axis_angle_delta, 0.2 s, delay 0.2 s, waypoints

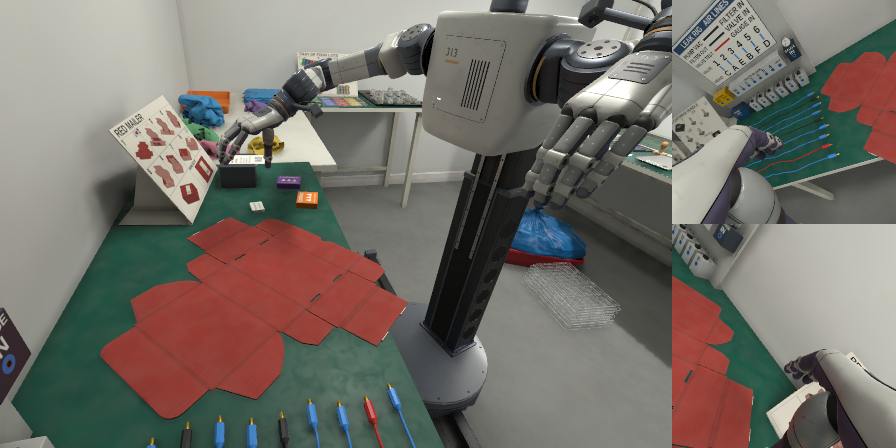R 554 -227 179, 31 -1 -95, 93 19 30, 96, tips 15 -12 123, 21 106 124, 4 106 125, -13 107 122, -28 104 102. L 359 377 350, 0 0 -100, -100 0 0, 96, tips 15 12 123, 21 -106 124, 4 -106 125, -13 -107 122, -28 -104 102. Base. Camera 773 556 496, -45 -73 -52, -87 49 6

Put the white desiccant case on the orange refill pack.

right position: -5.2 -4.5 -4.6; rotation: 0.15 0.68 -0.72 22.9; thumb: 0.0 0.0 0.0; index: 0.0 0.0 0.0; middle: 0.0 0.0 0.0; ring: 0.0 0.0 0.0; little: 0.0 0.0 0.0
left position: 0.0 0.0 0.0
base: 0.0 0.0 0.0
